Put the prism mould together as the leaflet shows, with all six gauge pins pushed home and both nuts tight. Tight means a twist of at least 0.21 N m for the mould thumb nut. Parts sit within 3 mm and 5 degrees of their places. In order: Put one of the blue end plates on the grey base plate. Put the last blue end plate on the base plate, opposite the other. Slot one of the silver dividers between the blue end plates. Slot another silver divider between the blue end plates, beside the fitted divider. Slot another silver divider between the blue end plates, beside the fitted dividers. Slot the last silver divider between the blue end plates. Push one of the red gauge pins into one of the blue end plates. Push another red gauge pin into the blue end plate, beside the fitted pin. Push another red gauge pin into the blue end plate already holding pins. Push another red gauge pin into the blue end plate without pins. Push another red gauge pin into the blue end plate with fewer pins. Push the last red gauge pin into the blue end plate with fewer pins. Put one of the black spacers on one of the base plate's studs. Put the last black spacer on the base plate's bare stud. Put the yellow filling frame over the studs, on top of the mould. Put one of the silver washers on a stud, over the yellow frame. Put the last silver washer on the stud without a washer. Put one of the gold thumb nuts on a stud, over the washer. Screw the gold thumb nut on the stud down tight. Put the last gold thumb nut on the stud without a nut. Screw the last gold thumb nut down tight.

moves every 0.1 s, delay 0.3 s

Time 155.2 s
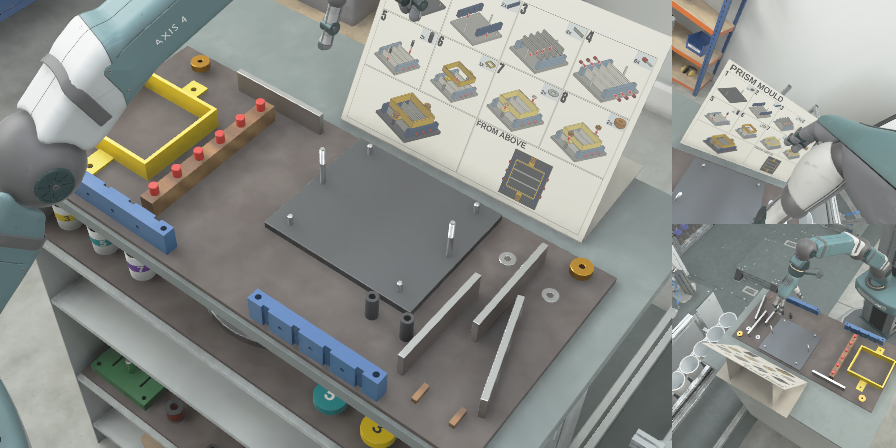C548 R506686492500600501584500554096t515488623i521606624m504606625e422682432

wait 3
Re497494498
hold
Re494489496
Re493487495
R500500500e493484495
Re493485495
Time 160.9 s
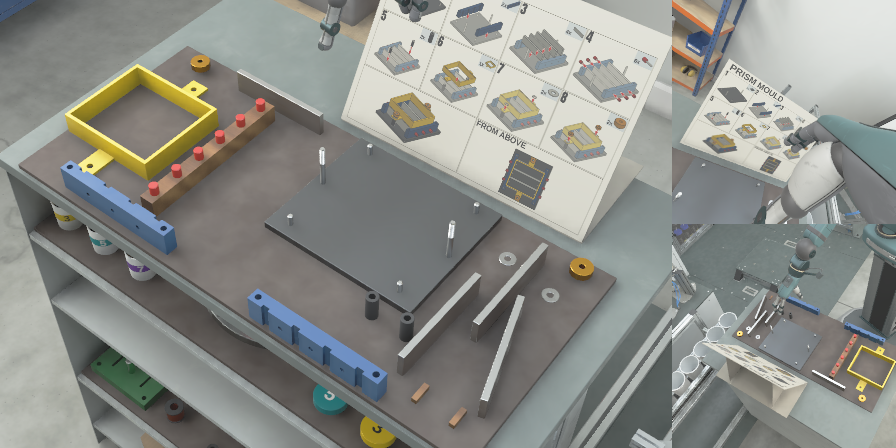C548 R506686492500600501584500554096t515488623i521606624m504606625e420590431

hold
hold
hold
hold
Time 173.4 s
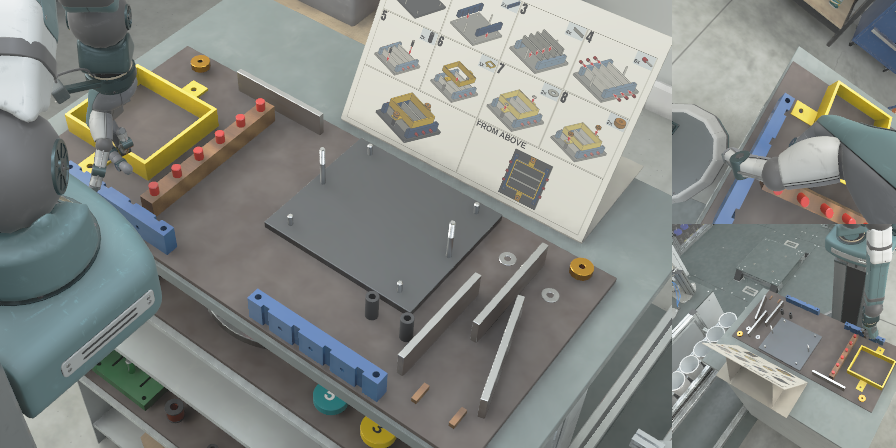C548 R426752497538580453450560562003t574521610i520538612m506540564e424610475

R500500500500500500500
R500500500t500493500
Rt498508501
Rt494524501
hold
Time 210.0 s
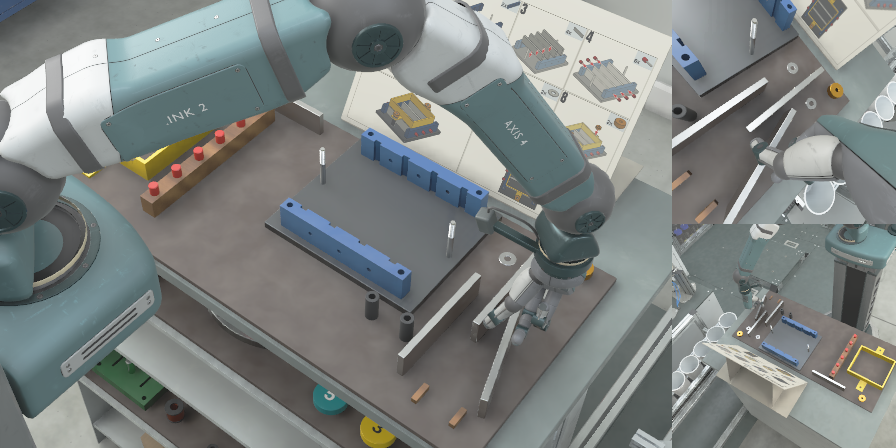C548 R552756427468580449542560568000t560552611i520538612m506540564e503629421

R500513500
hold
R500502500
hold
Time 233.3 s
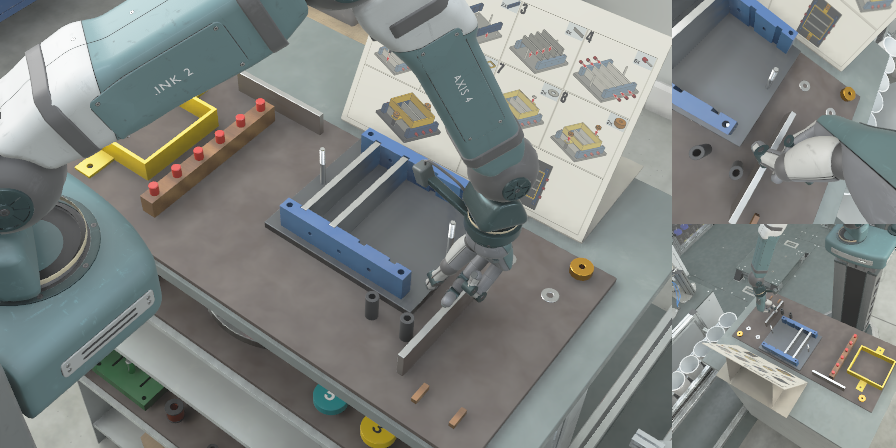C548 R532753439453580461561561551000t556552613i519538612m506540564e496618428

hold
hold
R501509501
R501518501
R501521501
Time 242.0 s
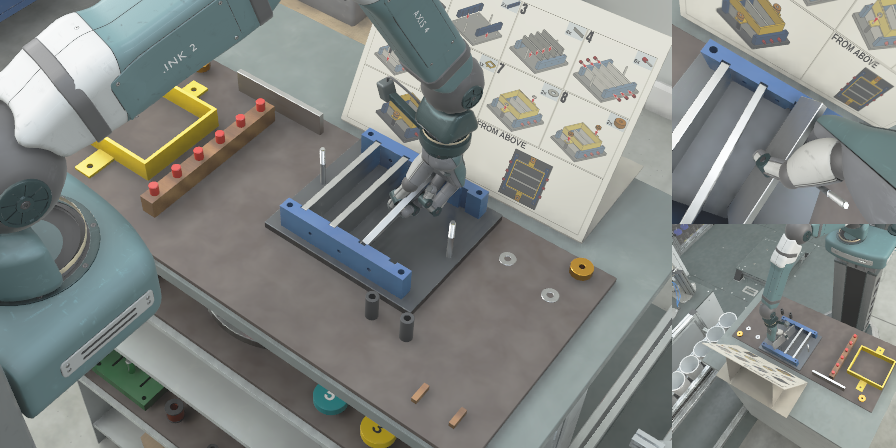C548 R521759482449578464564562545000t548547617i520538611m506540564e489629453

R501485500
R501486500
R500486500
R500486500
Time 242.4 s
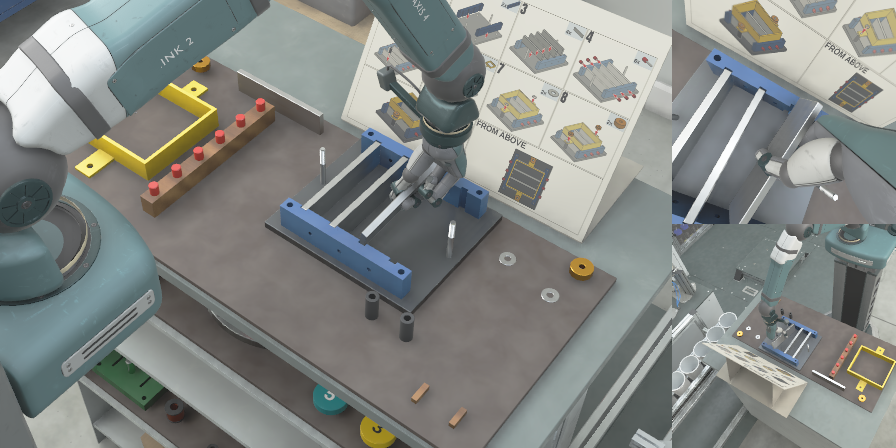C548 R521755482449578464564562545000t547549617i520542613m506540564e487626452

R500490500
hold
hold
hold
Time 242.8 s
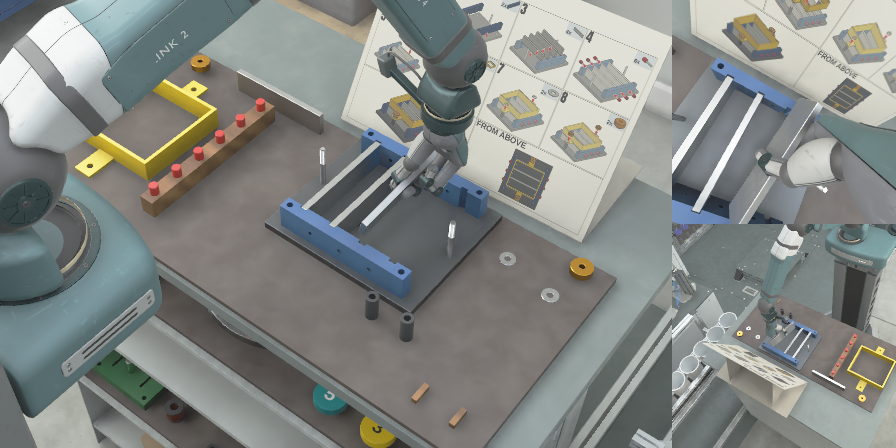C548 R521749482449578464564562545000t547549617i520541613m506540564e486622451

hold
R504485488501499500500
R507472476
R509466466501498500500
R510470460501497500500
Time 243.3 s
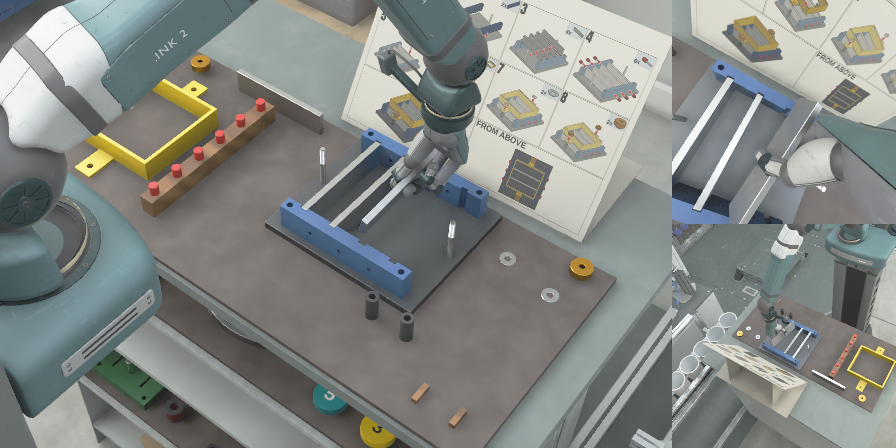C548 R521748482449578464564563545000t547549617i520541613m506540564e486621451

R512478456
R513487453501498500500
R514497452501498500500
R513506452501497500500
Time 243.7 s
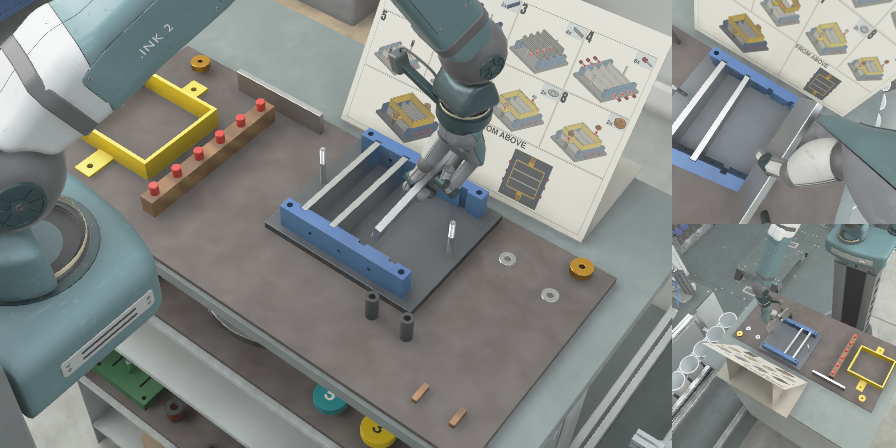C548 R525736466451579463563561548000t547549617i520541613m506540564e485610441

R511518457
R510529464
R507537475501499500500
R504540486
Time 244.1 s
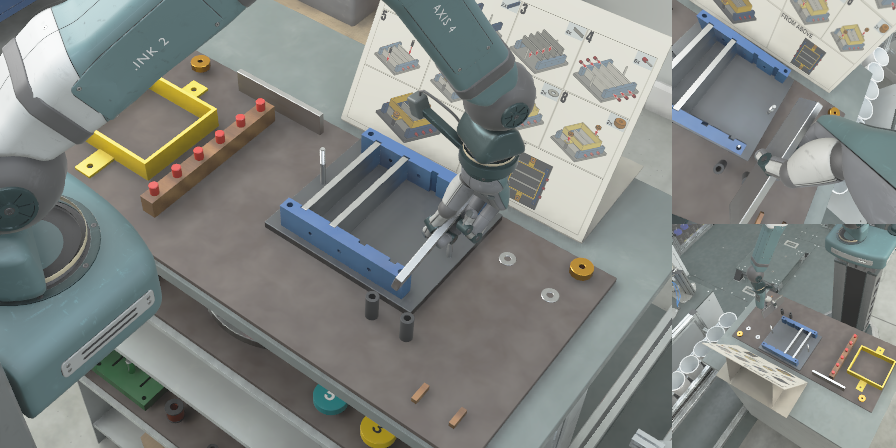C548 R529735448452579462562561550000t547549617i520541613m506540564e488607430

R501535495
R500526499
R500514500
hold
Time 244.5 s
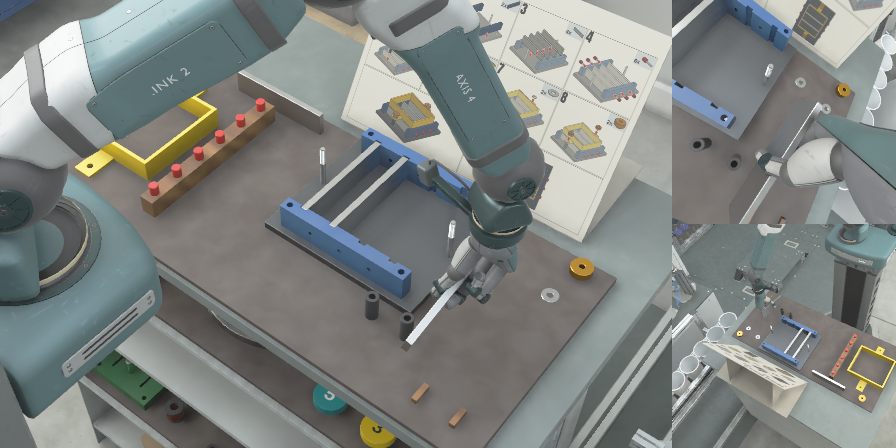C548 R532752436453579461561561551000t547549617i520541613m506540564e496616426

hold
hold
R500501501
R500504501
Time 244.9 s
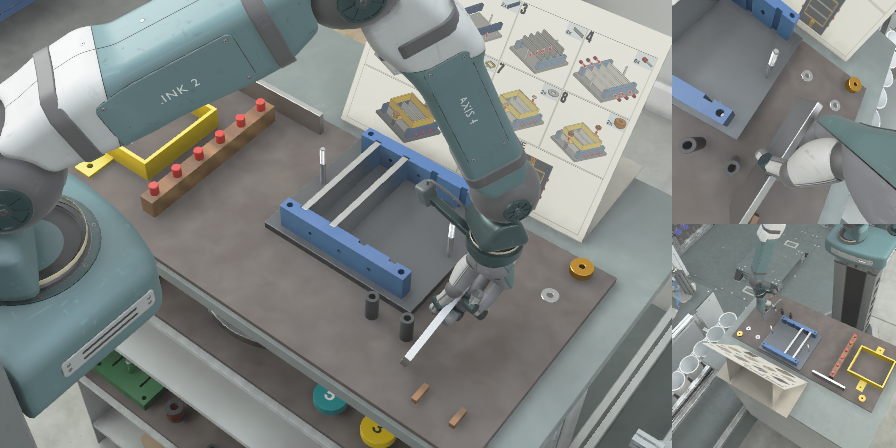C548 R532758436453579461561561551000t547549617i520541613m506540564e499622426

R500505501
R500505500
R500505500
R500505500
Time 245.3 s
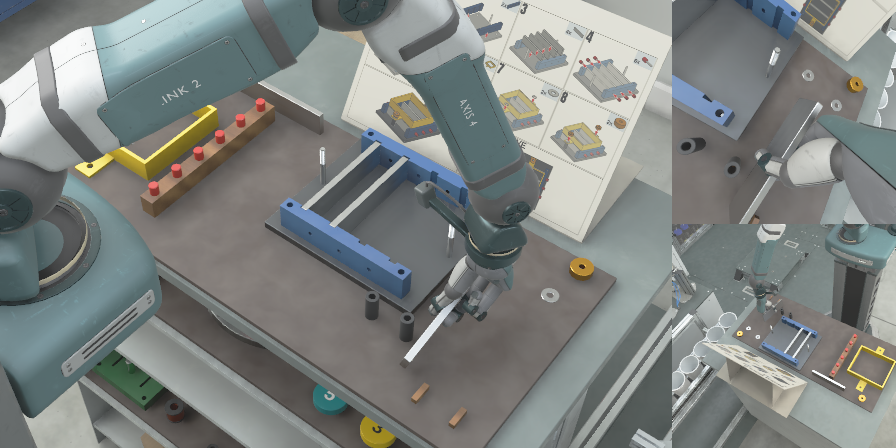C548 R532759437453579461561561551000t547549617i520541613m506540564e499623427

R500505500
R500505500
R500505500
R500505501501500499500
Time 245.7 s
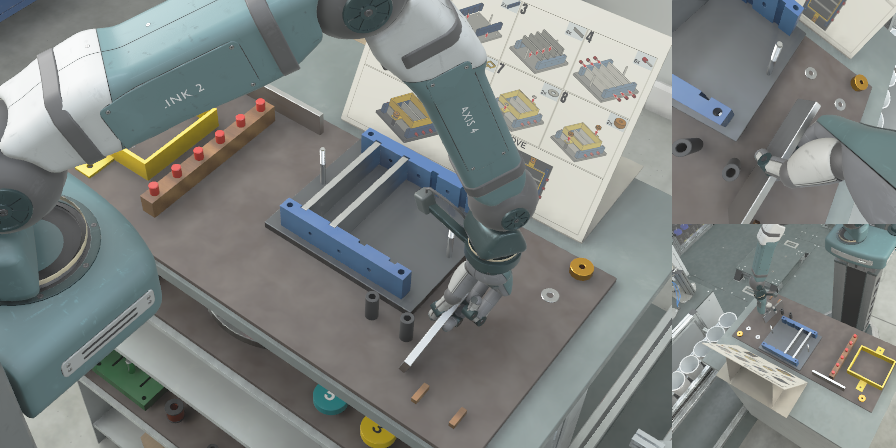C548 R532761437453579461561561551000t547549617i520541613m506540564e500625427

R500505501
R499505500
R500503500
hold
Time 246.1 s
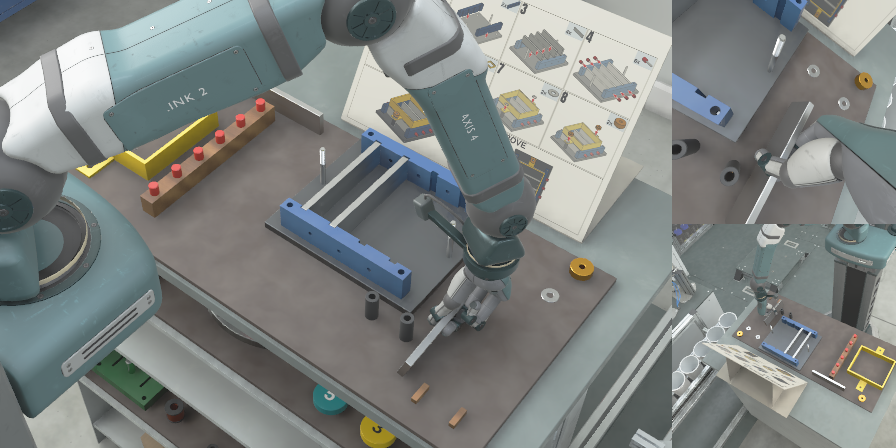C548 R532764437453580462561560551000t547549617i520540612m506540564e500627427

hold
Rt506505496
Ri499497497
Rt505505496i499497498
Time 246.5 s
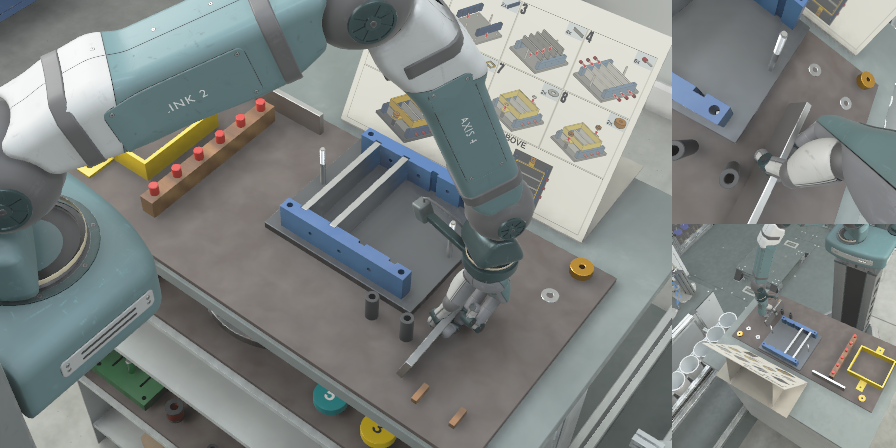C548 R532765437454580462562560551000t547549617i520539612m506540564e501628427

Rt504503498i500499500
Rt505500499i500501501
R499501500500500501500t506503496i500499499
Rt501502498i500499499
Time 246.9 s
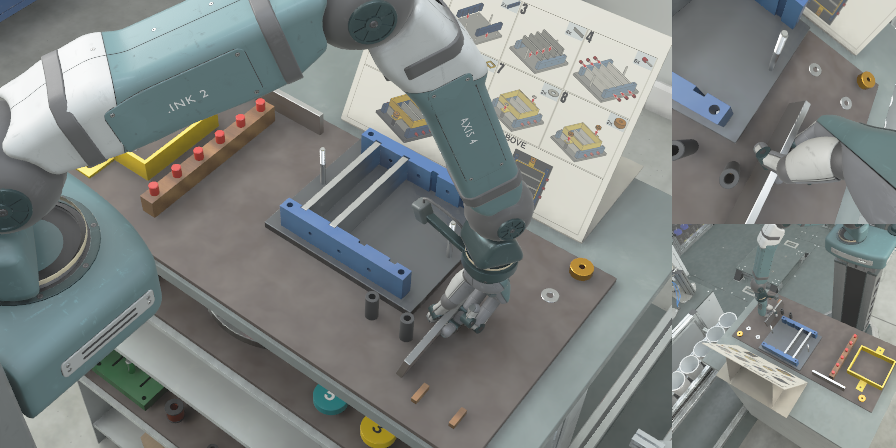C548 R532765437454580462562560551000t553553613i519537610m506540564e501628427

R500500500500500500500t498502500
hold
Rt498500501
hold
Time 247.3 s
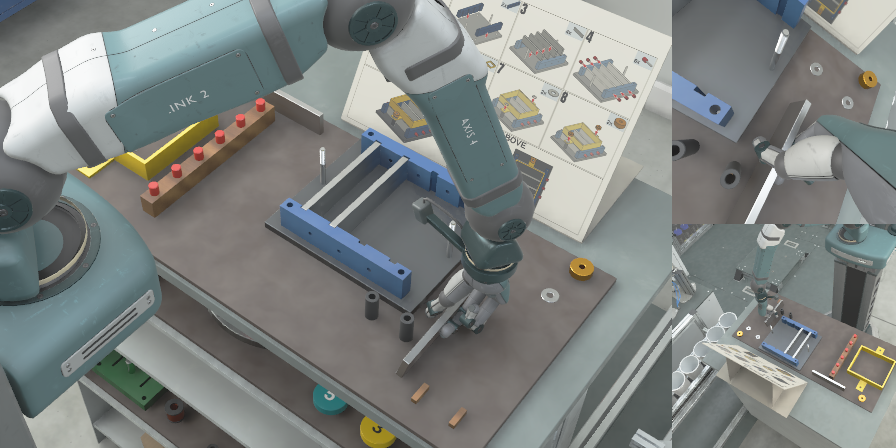C548 R532766437453580461561561551000t559555610i519536609m506540564e501629427

hold
Rt496496503i500502502
hold
Ri501502502
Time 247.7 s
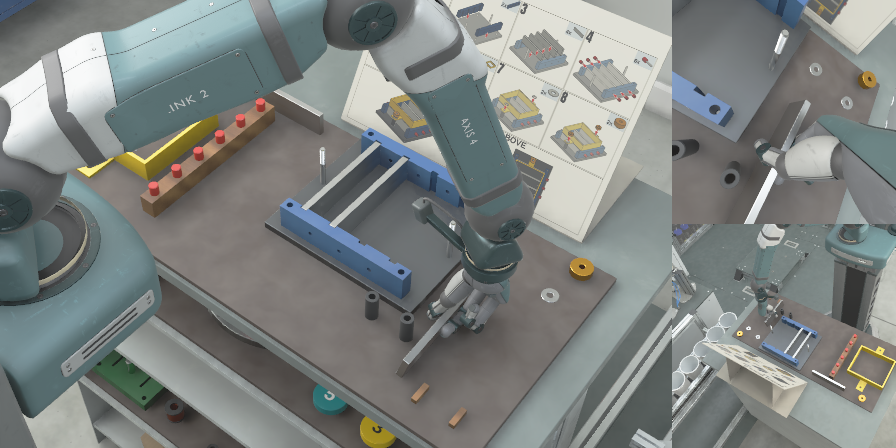C548 R532766437453580462561560551000t555555611i519536609m506540564e501629427

Rt500496501i501502503
Rt501492502
Rt501490502
Rt500500499
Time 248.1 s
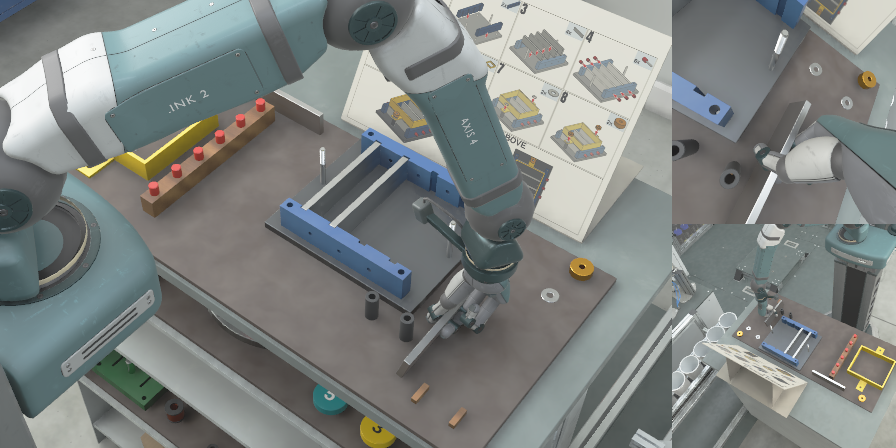C548 R532765437453580462561560551000t552552614i520538611m506540564e501629427

Rt499506498i500499498
Rt499508498
Rt499505499
Rt499502500i500499499
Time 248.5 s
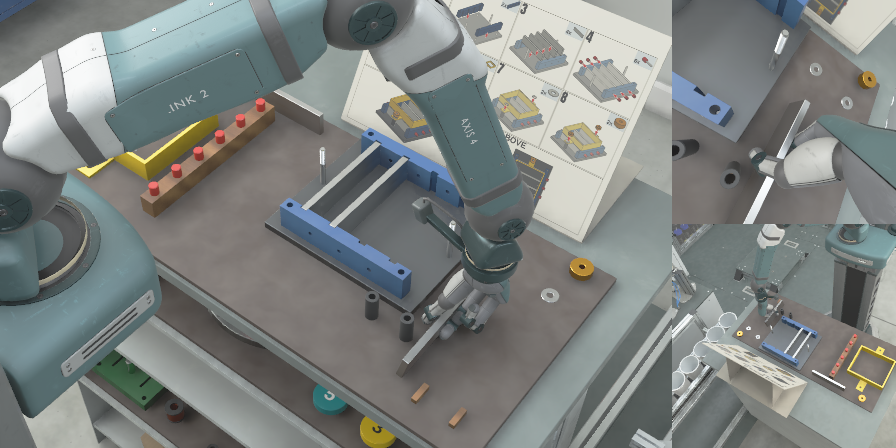C548 R532766437453580462561560551000t553546615i520539614m506540564e501629427

Rt499502499
Rt500499500i500498499
R500499502t500496500
R500498503500499500500t501494501i500497499
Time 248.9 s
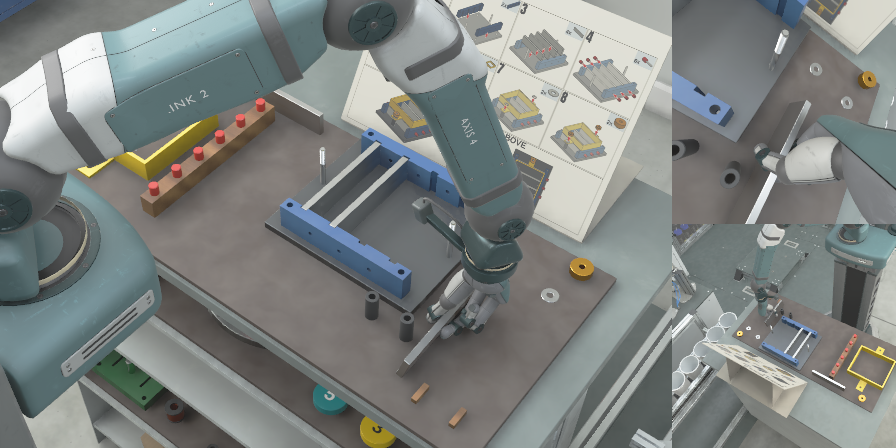C548 R532765437453580462561560551000t552552614i520539612m506540564e501629427

R500497504t501494501
R500497504t500500499i500500501
Rt500505499i500502501
R500499501t498512496
